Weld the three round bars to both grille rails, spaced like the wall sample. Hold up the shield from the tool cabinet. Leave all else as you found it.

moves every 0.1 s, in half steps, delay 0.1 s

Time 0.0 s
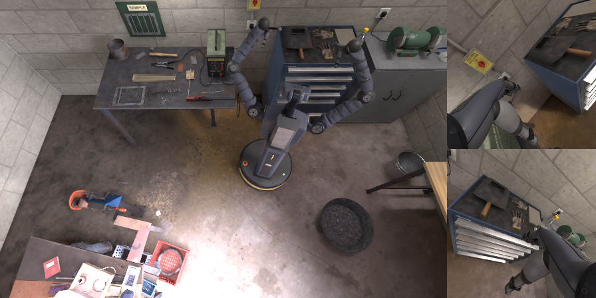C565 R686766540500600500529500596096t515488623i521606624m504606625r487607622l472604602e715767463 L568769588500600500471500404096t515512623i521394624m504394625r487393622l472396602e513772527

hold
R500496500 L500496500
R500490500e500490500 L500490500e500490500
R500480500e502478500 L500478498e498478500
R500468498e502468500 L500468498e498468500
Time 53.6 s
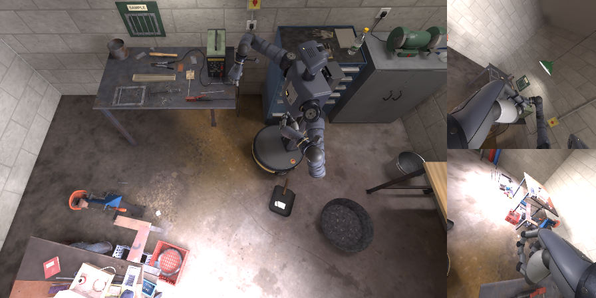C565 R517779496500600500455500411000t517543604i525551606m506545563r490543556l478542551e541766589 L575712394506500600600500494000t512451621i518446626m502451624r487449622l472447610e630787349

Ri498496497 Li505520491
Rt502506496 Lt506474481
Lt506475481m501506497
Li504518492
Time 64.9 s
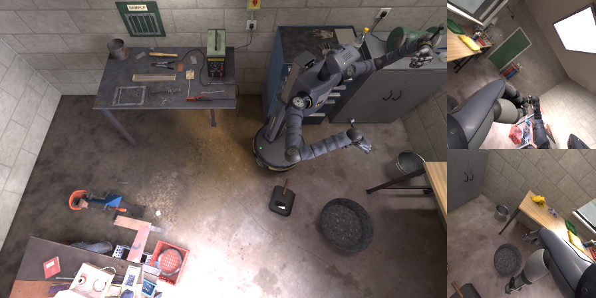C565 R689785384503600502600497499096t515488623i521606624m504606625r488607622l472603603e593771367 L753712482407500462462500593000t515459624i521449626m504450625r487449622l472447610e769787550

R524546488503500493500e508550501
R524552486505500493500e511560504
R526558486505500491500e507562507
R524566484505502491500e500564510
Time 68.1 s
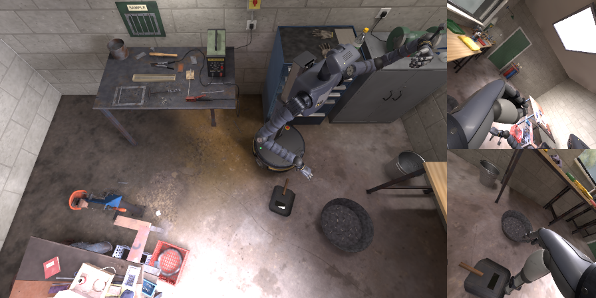C565 R654907385500600500593500462096t515488623i521606624m504606625r488607622l472603603e563840430 L753712482407500462462500593000t515459624i521449626m504450625r487449622l472447610e769787551

Lt501497498i500502499
hold
R500502500 L500502500
R500506500e500508500 L500506500e500508500
R500514500e500516500 L500514500i499503499e500514500
R500520500e500522500 L500520500t501497500e500520500
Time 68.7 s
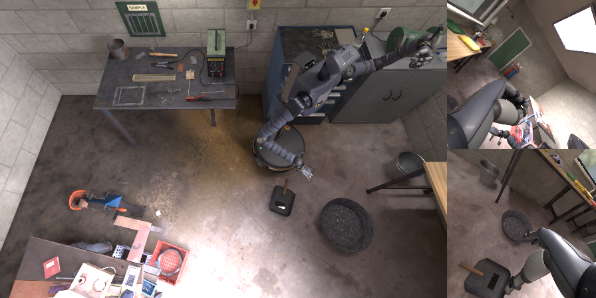C565 R654908385500600500593500462096t515488623i521606624m504606625r488607621l472603603e563841430 L753713482407500462462500593000t515459623i522449625m504450625r487449622l472447610e769788550

R500526500e500526500 L500526500e500526500
R500532500e500534500 L500532500e500534500
R500538500e500540500 L500540500e500540500
R500544500e500542500 L500544500e500544500
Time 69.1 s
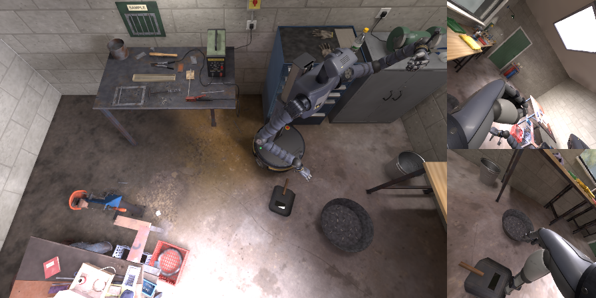C565 R654915385500600500593500462096t515488623i521606624m504606625r488607621l472603603e563847430 L753720482407500462462500593000t515459624i521449625m504450625r487449622l472447610e769793550

R500550500e502542500 L498550500e500550498
R500550500e502542500 L498550500e500550498
R500546500e500542500 L500546500e500546498
R498544500e500542500 L500542500e500542500
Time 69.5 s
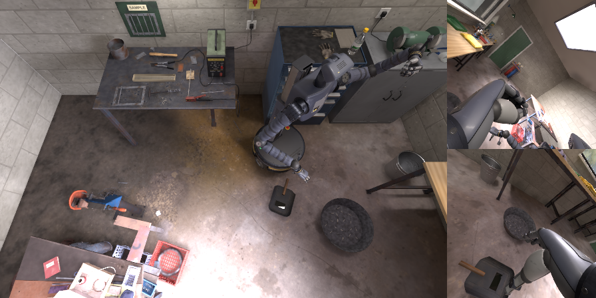C565 R654926385500600500593500462096t515488623i521606624m504606625r488607621l472603603e564858430 L753732482407500462462500593000t515459624i521449625m504450625r487449622l472447610e769807550

R498542500e500542500 L500542500e500540500
R500540500e500542500 L500540500e500540500
R500540500e500542500 L500540500e500540500
R500542500e500542500 L500542500e500542500
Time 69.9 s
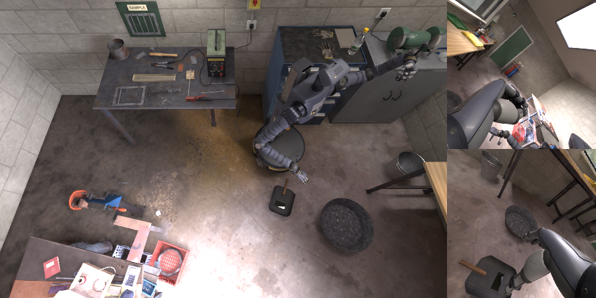C565 R654935385500600500593500462096t515488623i521606624m504606625r488607621l472603603e564867430 L753741482407500462462500593000t515459624i521449625m504450625r487449622l472447610e769816550

R500540500e500542500 L500540500e500540500
R500540500e500542500 L500542500e500542500
R500540500e500542500 L500540500e500540502
R500544500e500542500 L500542500e500542500
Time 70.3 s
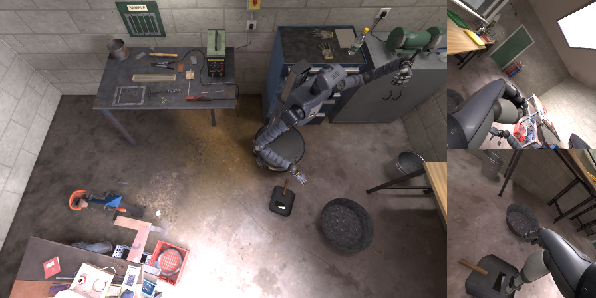C565 R654943385500600500593500462096t515488623i521606624m504606625r488607622l472603603e564874430 L753749482407500462462500593000t515459624i521449625m504450625r487449622l472447610e769823550

R500542500e500542500 L500542500e500542500
R500540500e500542500 L500540500e500540500
R500542500e500542500 L500542500e500542500
R500542500e500542500 L498542500e500542500
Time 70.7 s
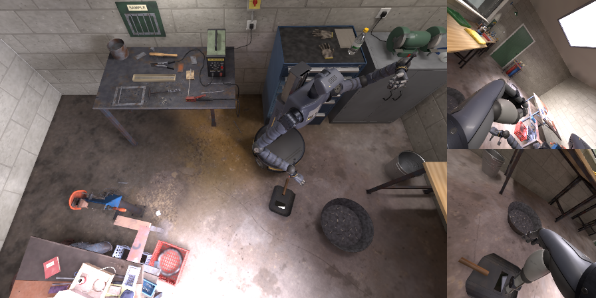C565 R654954385500600500593500462096t515488623i521606624m504606625r488607621l472603603e564886430 L753759482407500462462500593000t515459624i521449625m504450625r487449622l472447610e769834550

R500540500e500542500 L498542500e500542500
R500542500e500542500 L500542500e500542500
R500542500e500542500 L500542500e500542500
R500540500e500542500 L500540500e500540500
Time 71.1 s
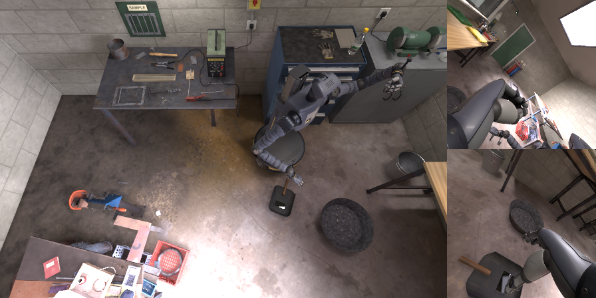C565 R654962385500600500593500462096t515488623i521606624m504606625r488607622l472603603e564892430 L753767482407500462462500593000t515459624i521449625m504450625r487449622l472447610e769841550

R500542500e500542500 L500542500e500542500
R498542500e500542500 L500542500e500542500
R500542500e500542500 L500542500e500542500
R500540500e500542500 L500540500e500540500
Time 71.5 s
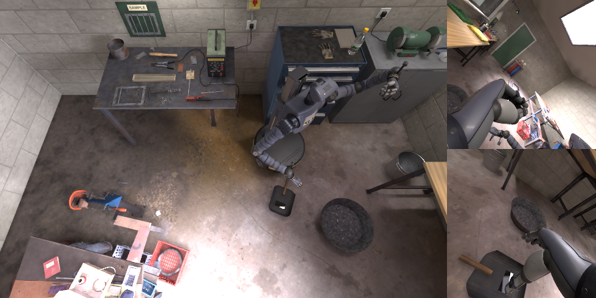C565 R654972385500600500593500462096t515488623i521606624m504606625r488607622l472603603e564904430 L753778482407500462462500593000t515459624i521449625m504450625r487449622l472447610e769852550

R500542500e500542500 L500540500e500540500
R500542500e500542500 L500542500e500542500
R500542500e500542500 L500542500e500542500
R500540500e500542500 L500542500e500542500
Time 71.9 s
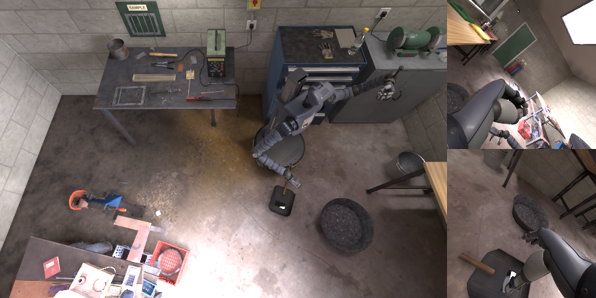C565 R654980385500600500593500462096t515488623i521606624m504606625r488607622l472603603e564911430 L753786482407500462462500593000t515459624i521449625m504450625r487449622l472447610e769859550

R500540500e500542500 L498540500e500540500
R500542500e500542500 L498542500e500542500
R500542500e500542500 L500542500e500542500
R500544500e500542500 L500542500i500502499e500542500
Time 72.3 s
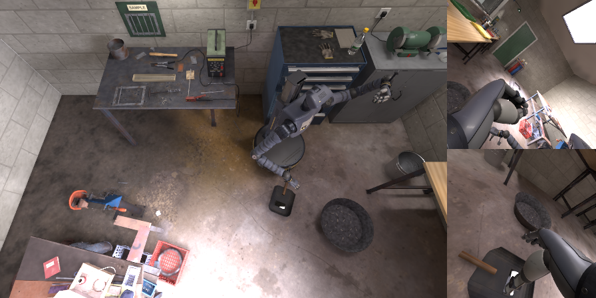C565 R654989385500600500593500462096t515488623i521606624m504606625r488607622l472603603e564920430 L753795482407500462462500593000t515459624i521449625m504450625r487449622l472447610e769868550

R500542500e500542500 L500542500e500542500
R500540500e500542500 L500540500e500540500
R500540500e500542500 L500542500t500497499e500540500
R500540500e500542500 L500540500e500540502
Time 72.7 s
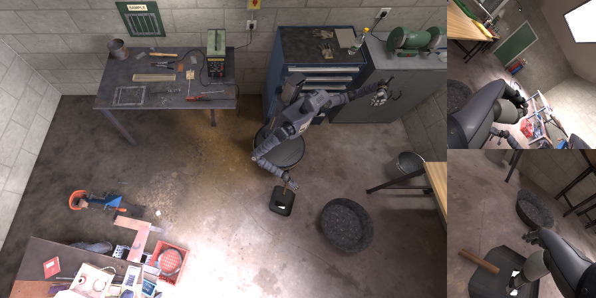C565 R654998385500600500593500462096t515488623i521606624m504606625r488607621l472603603e564929430 L753804482407500462462500593000t515459624i521449625m504450625r487449622l472447610e769877550

R500536500e498540500 L500534500e500534502
R500528500e496538499 L500528500e501526504
R500520500e498528498 L498522500t501497499i499504499e500522502
R500514500e500516500 L500514500e500516500
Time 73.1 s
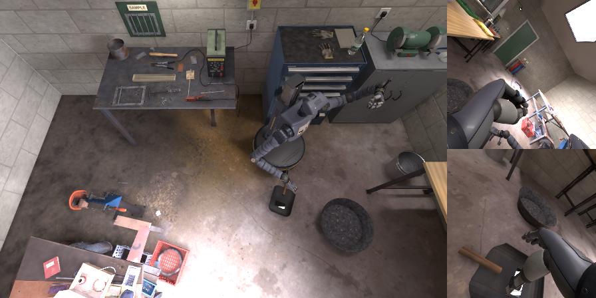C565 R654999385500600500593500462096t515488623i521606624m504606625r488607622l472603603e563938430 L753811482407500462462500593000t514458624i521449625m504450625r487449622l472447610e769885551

R500510498e500508500 L500508500
R500506500e500504500 Li500503499
hold
hold
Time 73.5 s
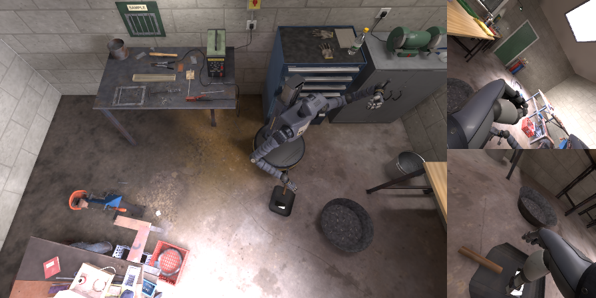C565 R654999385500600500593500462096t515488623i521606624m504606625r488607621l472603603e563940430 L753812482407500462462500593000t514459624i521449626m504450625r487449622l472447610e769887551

hold
hold
R500508500e500506500 L500508500e500508500
R500522500e500520500 L500522500e500522500
R500536500e500536502 L500538500e500538498
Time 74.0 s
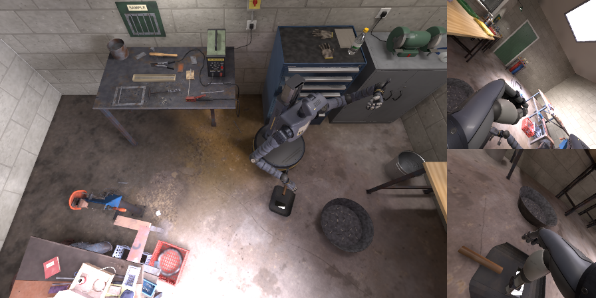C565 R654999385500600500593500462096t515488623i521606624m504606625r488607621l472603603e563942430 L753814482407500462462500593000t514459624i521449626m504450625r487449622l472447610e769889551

R500548500e502544502 L500550500e500550498
R500554500e502544502 L500554500e499554496
R500548500e502542500 L500546500e500548498
R500542500e500542500 L500542500e500542500
